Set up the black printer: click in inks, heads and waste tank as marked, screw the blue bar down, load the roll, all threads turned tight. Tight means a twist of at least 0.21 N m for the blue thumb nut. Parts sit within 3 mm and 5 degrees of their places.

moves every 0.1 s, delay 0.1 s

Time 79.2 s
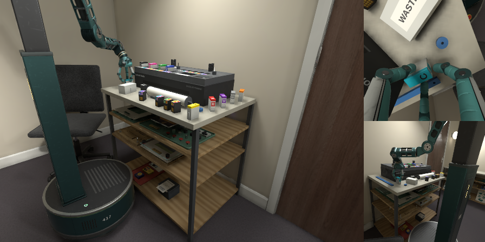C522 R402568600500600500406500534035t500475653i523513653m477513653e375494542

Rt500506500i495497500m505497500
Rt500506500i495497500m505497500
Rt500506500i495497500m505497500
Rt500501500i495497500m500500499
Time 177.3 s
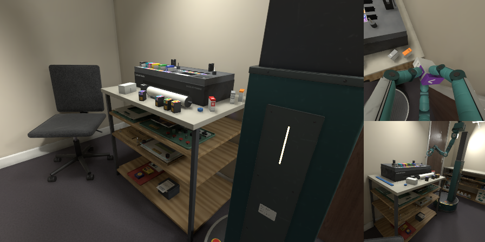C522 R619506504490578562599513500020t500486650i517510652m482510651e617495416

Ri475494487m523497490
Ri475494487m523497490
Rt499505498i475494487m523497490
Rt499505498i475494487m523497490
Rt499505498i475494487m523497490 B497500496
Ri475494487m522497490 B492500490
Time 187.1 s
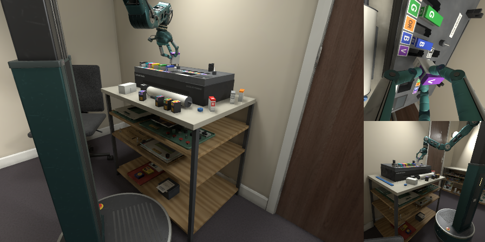C522 R485523554538581544565443550020t500485650i517510652m482510651e458477475

R498521503t499505498i475494487m523497490
R500517500500499499500t499505498i475494487m523497490
R500509499t499505497i475494487m523497489
Rt499505497i475494487m523497489
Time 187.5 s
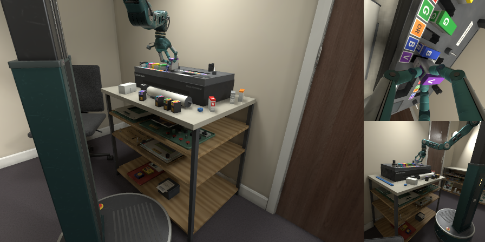C522 R484531555539581543560442555020t500486651i517510652m482510651e457477475

Rt499505498i475494487m523497490
Rt499505498i475494487m523497490
Rt499505498i475494487m523497490
Rt499505498i475494487m523497490
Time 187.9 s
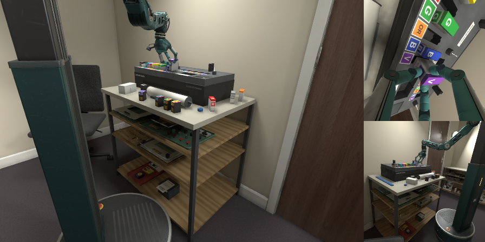C522 R484531555539581543561442554020t500485651i517510652m482510651e457477475

Rt499505498i475494487m523497490
Rt499505498i475494487m523497490
Rt499505498i475494487m523497490
Rt499505498i475494487m523497490
Rt499505498i475494487m523497490
Rt499505497i475494487m523497489
R500501500499501501500t499505497i475494487m523497489
R500502501499501502500t499505498i475494487m523497490
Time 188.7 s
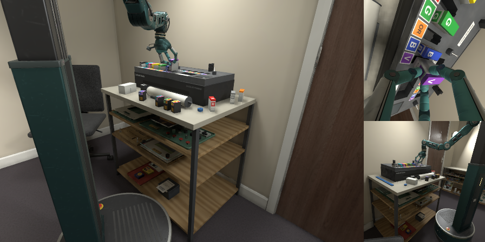C522 R484532555539582543561443554020t500486650i517510652m482510651e457477476

R500503501499501502500t499505498i475494487m523497490
R500504500t499505498i475494487m523497490
Rt499505498i475494487m523497490
R500501498499500499500t499505498i475494487m523497490
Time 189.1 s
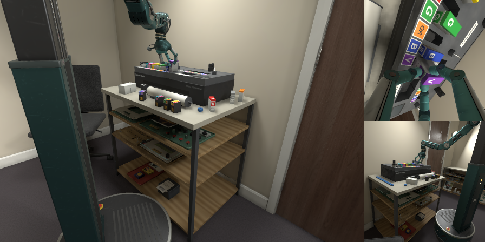C522 R484533555538583542563444554020t500486650i517510652m482510651e458476477

R499500498498500497500t499505498i475494487m523497490
R497500499497500497500t499505498i475494487m523497490
R497501503495500498500t499505498i475494487m523497490
R499502504492500500500t499505498i475494487m523497490
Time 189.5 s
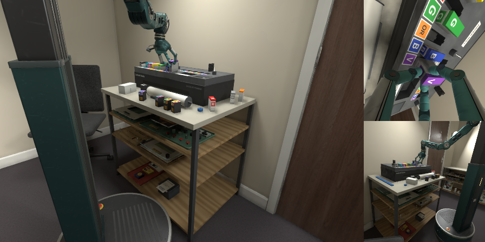C522 R484534555540583538561445557020t500486651i517510652m482510651e457474479

R500503504493500501500t499505498i475494487m523497490
R501503503495500502500t499505498i475494487m523497490
R501504502t499505497i475494487m523497489
R501503501499500502500t499505497i475494487m523497489
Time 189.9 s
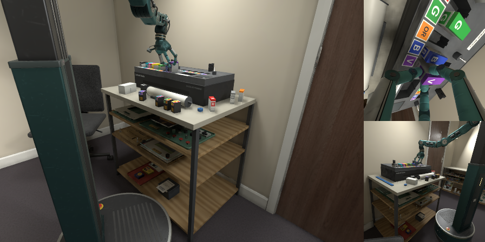C522 R484535556539587531562450561019t500486651i517510652m482510651e459467485

R500503499t499505498i475494487m523497490
Rt499505498i475494487m523497490
Rt499505498i475494487m523497490
Rt499505498i475494487m523497490
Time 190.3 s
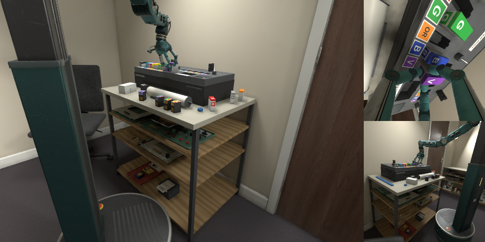C522 R484536556538587531562451561020t500486651i517510652m482510651e459466486

Rt499504498i479492489m520494491
Rt499502499i489497496m510498497
Rt500499500i501500500m501500500
Rm499500500
Rt500498500i501501499m499501499
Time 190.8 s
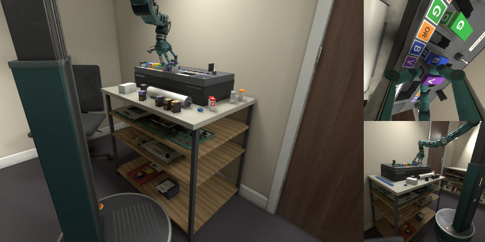C522 R484536556538587531562451561022t500485651i518511653m481511652e459466486

Rt500497500i501501499m499501499
R500500500t500496500i502501499m498501499
Ri502501500m498501500
R500499500t500495501
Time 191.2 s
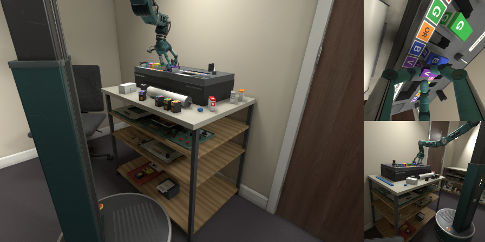C522 R484536556538587531562451561027t500482651i520511652m479512651e459466486

R500485500t500495501m500500501
R500467500t500498502m499501501
R503468502501497501500t500505501i496497501m504498501
R506486504503493503500t500511501i491495501m509495501
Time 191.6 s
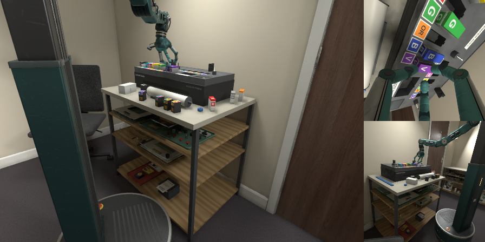C522 R484527557537587532562451561032t500477652i521512652m478513652e459467485

R509500506504490505500t500508500i490494500m510494500
R510504507504489505500t500506500i495497500
R509503508503489505500i496497499m506497499
R509503507503489505500t500504499i496497498m504497498
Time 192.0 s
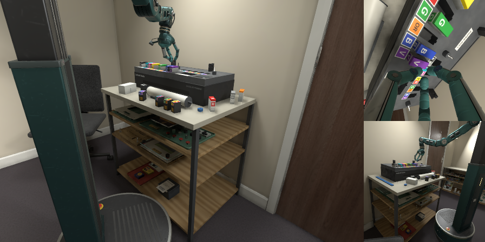C522 R488527560525587542555452568010t500488653i512507653m488507653e464466484

R506506505503492504500t500501500i499500500m501500500
R502510502i499500500m501500500
R500513500i500500501
R500513500
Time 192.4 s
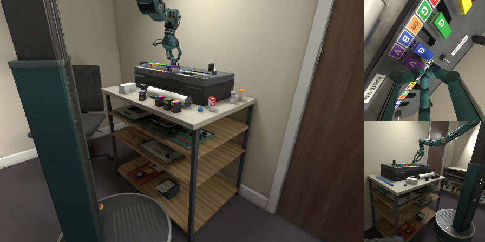C522 R489530561519587545552452570006t500489653i510506652m490506652e466464485

R500511500
R500509500
R500507500
R500508499t500497501
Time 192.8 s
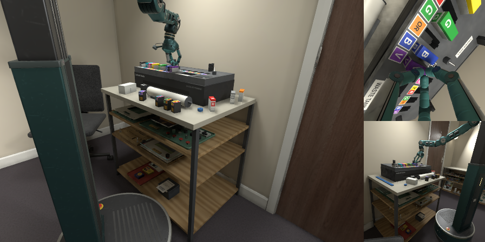C522 R489534561519587546552452570004t500492651i510506653m490506652e466463486

R501510500
R501512501t500494503
R501513501t500491504
R501516499t500490505m500500501
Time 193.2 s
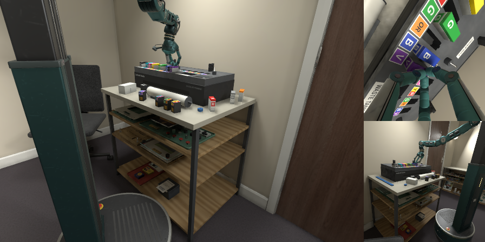C522 R489535561520586547552451570002t500495649i510506653m491505651e467461487

R500516498t500488506
Rt500486507
Rt500485507
Rt500484508m499501502
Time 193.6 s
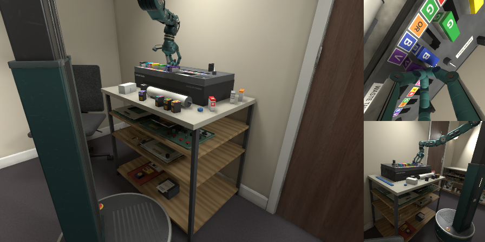C522 R489535562520586547552450569001t500495649i510506653m491505651e467461487

Rt500482509
R500517498t500481509m499501503
R501518498t500479509
R501520498t500478510
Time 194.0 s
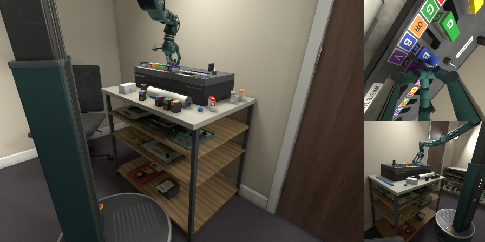C522 R489535562520586547551450569002t500495649i510506653m491505652e467461488

R501522498t500477509
Rt500476510
Rt500475510m497502503
R501522499t500474510
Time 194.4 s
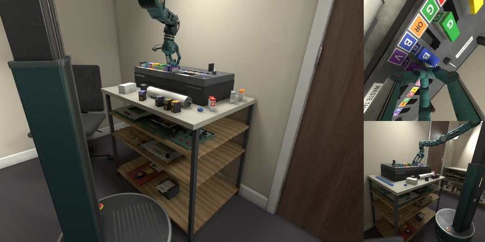C522 R489535561520586548551449569002t500494649i510506653m491505652e467459488

Rt500473510
Rt500472510
R501514499m496502503
R501502499t500471510
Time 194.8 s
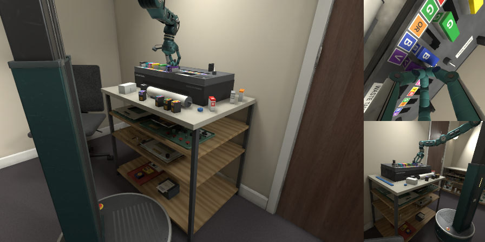C522 R489535561520586547551449569002t500493650i510506653m491505653e467460488

R501490499m496502502
R500480497m500500499
R498483494m502499498
R498490495t500493502m502499498
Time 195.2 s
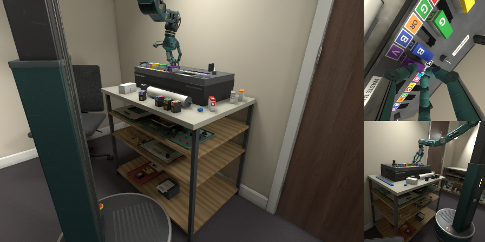C522 R490529562519587545552452570021t500467659i510506653m489506654e466465485

Rt500515496
Rt500521494
Rt500518494
hold
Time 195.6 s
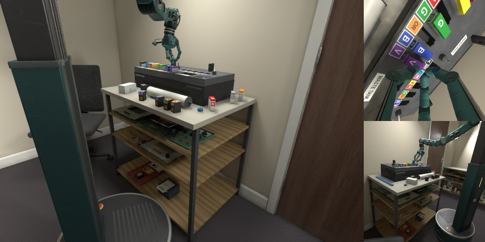C522 R489528561519587545552452570009t500485654i510506653m490506653e466465485

hold
R500500499
R500500500t500501500
hold
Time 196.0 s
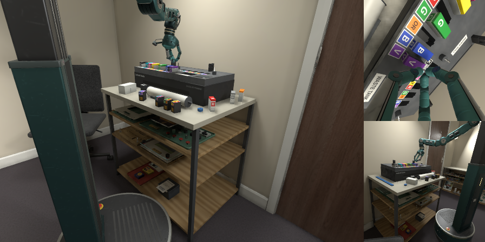C522 R489528561519587546552452570007t500488653i510506653m490506653e466464485

hold
hold
B502500500
B511500500
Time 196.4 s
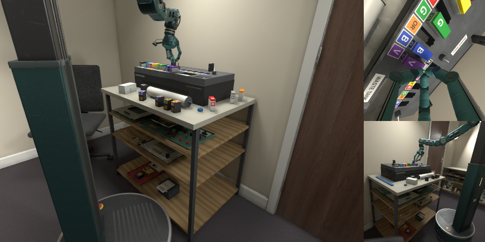C522 R489528561519587545552452570006t500489653i510506653m490506653e466464485

B524500500
B531500499
B525500499
hold
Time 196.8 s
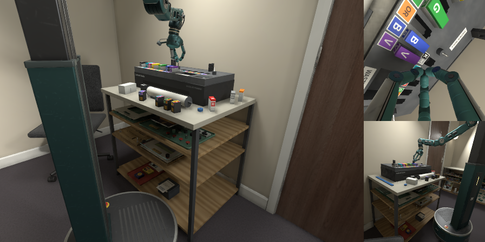C522 R499528565519587545552452570006t500489653i510506653m490506653e476464489

hold
hold
hold
hold
